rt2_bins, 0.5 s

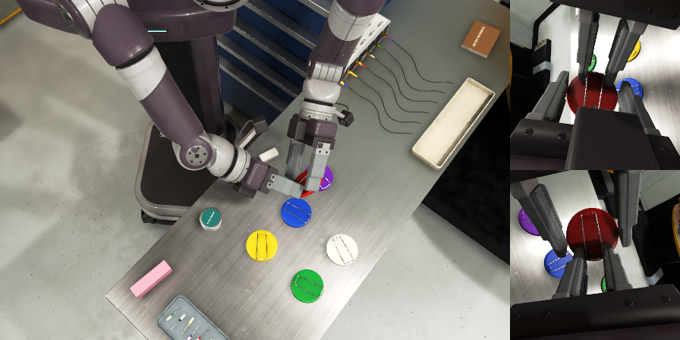R 399 360 151, 4 82 -57, 56 45 69, 25. L 380 379 154, 81 -12 -58, -56 -46 -69, 69. Camera 728 307 953, -41 -3 -91, -8 100 1

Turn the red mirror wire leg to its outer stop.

0 117 120 141 128 128 128 209 128 128 128 128 128 128 96
